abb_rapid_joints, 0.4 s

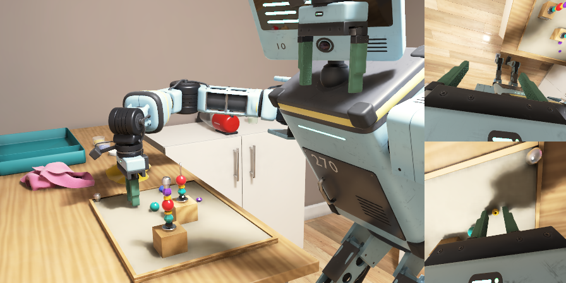R joints 130 41 -99 87 -84 86 -135, 582 -251 27, 0 0 -100, 0 -100 0, 32. L joints 17 139 56 101 145 -103 50, 362 237 362, 0 0 -100, 0 -100 0, 110. Torso joints 337. Base. Camera 835 784 445, -41 -88 -25, -90 43 -3
T_ROB_R: MoveAbsJ [129.7,40.9,-99.0,86.8,-83.8,86.4,-134.7], vmax, fine, tool0;
T_ROB_R: g_MoveTo 31.7;
T_ROB_L: MoveAbsJ [17.4,139.4,55.9,101.2,144.8,-103.3,49.9], vmax, fine, tool0;
T_ROB_L: g_MoveTo 110.0;
Set_torso [337.0];
Set_base [0.0,0.0,0.0];

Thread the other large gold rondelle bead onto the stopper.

T_ROB_R: MoveAbsJ [129.3,41.0,-99.1,86.9,-84.2,86.0,-134.7], vmax, fine, tool0;
Set_base [-0.2,-0.2,0.0];
